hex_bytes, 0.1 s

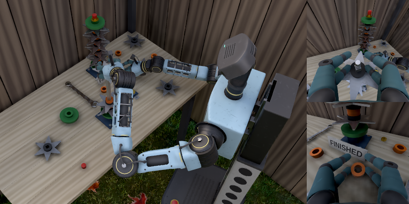R -94 1400 1290, -84 50 22, 25 0 97, 30, tips 19 -23 131, 19 23 131, -19 24 131, -19 -24 131. L -140 1070 1011, -39 50 77, 89 0 45, 28, tips 19 22 131, 19 -22 131, -19 -24 131, -19 24 131. Base. Camera 1429, 4 79 61, 100 -5 0

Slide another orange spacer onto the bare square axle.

800800800800800800B8D8008008008008008008008008008008008006F280389C800800800BF480080080080080080080080D7F9800800800800800800
